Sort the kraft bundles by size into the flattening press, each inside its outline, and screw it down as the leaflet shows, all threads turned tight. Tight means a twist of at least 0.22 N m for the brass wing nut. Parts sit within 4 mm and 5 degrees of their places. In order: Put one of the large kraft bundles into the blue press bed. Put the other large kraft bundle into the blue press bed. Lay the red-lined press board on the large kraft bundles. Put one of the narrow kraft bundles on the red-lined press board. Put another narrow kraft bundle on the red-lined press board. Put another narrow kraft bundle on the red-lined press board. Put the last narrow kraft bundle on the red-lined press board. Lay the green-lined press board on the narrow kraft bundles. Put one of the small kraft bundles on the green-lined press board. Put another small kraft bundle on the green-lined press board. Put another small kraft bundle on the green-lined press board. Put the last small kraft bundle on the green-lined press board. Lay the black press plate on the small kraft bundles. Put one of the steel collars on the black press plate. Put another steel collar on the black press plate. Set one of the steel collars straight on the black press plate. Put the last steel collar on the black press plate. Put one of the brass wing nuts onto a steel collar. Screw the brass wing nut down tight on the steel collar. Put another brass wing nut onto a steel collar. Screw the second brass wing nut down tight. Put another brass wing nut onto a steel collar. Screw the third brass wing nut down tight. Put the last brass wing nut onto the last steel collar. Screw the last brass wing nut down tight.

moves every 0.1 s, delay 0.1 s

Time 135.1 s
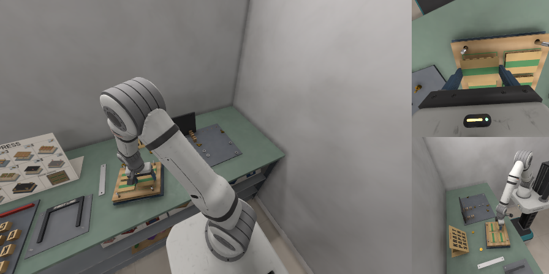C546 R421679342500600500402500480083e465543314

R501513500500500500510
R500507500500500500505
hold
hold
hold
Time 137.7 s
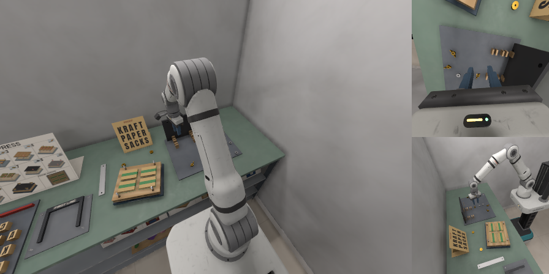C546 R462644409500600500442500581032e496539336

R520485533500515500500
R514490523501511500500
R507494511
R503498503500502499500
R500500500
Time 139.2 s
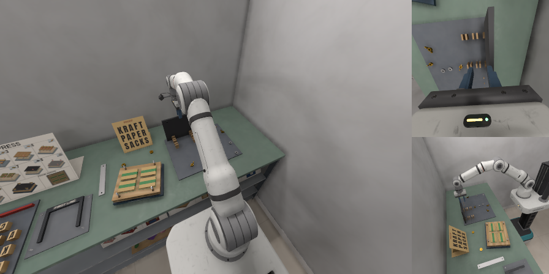C546 R457642441500600499457500590032e492560356

R493522514
R497523505
R500521500
R501517499
R501510500
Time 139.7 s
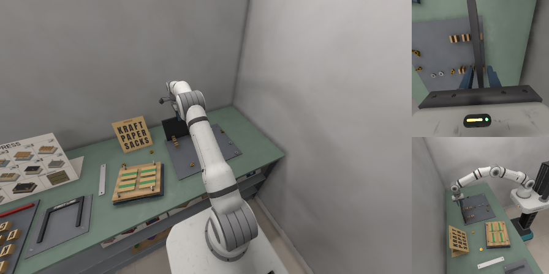C546 R454653446500600500457500590032e488572362

R500504500
hold
R500500500500500500468
hold
hold
R500499499
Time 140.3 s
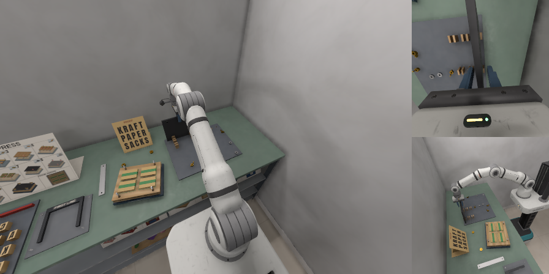C546 R454655446499600500457500590031e488573363

hold
hold
hold
hold
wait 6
R500490500
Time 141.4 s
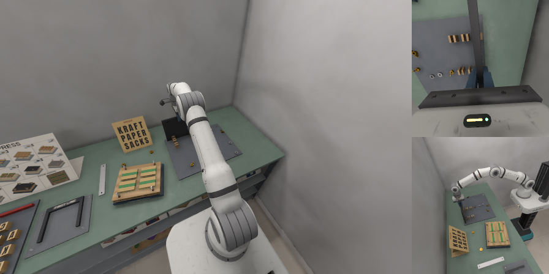C546 R454655446500600500457500590012e488573363

R500480500
R500471500
R501466498501499500500
R503469491501498500500
R507474480500495499500
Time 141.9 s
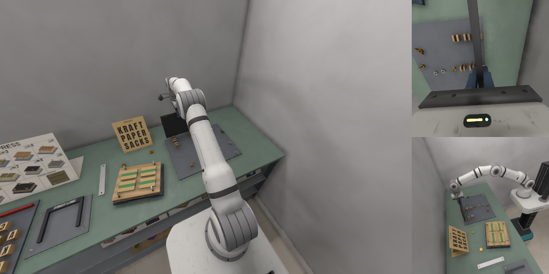C546 R455645446500600500456500590012e489570361

R512481463498491499500
R516487450497488498500
R514492445495486497500
R509494448494485496500
R503496457493484495500
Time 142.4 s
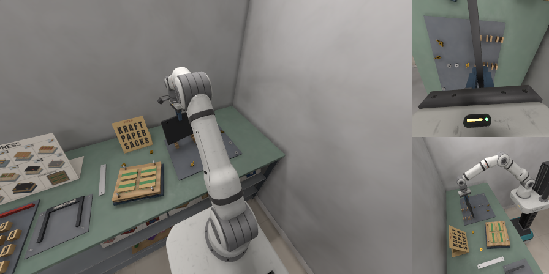C546 R460639425503600496440505580012e493551348

R501498464492484493500
R498498467492484492500
R496499468492484491500
R494499468493483491500
R494499468493483490500
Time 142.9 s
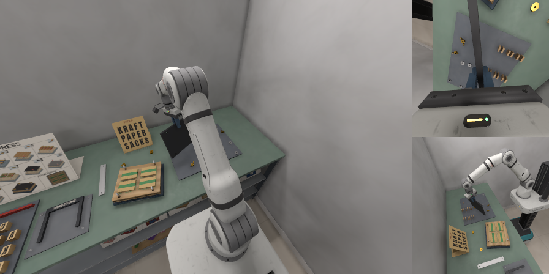C546 R460639407519597486422524558012e490545340

R494498469493484490500
R494499469494484490500
R494499470495484489500
R494499470495484489500
R494498470496484489500
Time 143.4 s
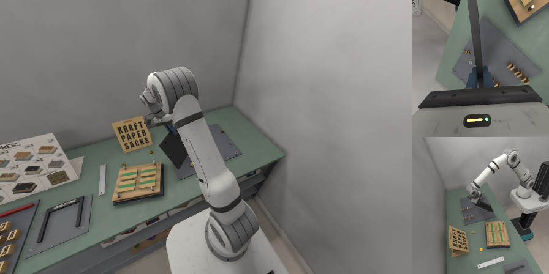C546 R457640392541590486415543531012e483544334

R494499471497484489500
R494499471497484488500
R492500472498484487500
R491502474499484487500
R490502474499484488500
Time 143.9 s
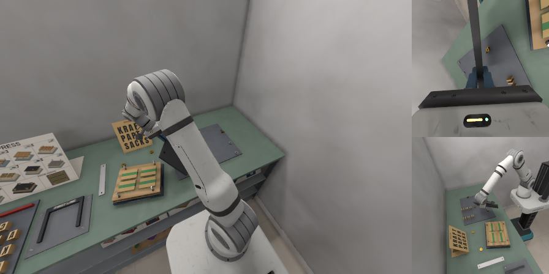C546 R454641378560580497420560505012e475543326

R490502475500484488500
R489503476501484488500
R489504479501484488500
R489504481501483489500
R490504484502483489500
